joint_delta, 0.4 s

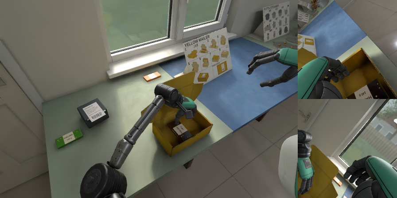R joints 63 46 -4 127 76 -84 12, 483 -161 376, 39 32 -86, 66 55 50, 42, tips 15 18 124, 21 76 125, 4 75 125, -13 76 121, -27 78 109. L joints 76 31 -54 95 79 -76 -18, 549 23 130, 0 0 -100, -33 94 0, 66, tips 15 -7 124, 21 -87 125, 4 -87 125, -13 -87 122, -28 -90 109. Torso joints 168. Base. Camera 158 254 679, 70 -13 -70, -20 -98 -2

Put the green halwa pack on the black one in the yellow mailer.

R499500501500500500500501t500500500i500500500m500501500r500501500l500500500 L446637544652484509617512t500506500i500494500m500494500r500494500l500495498 B500500500
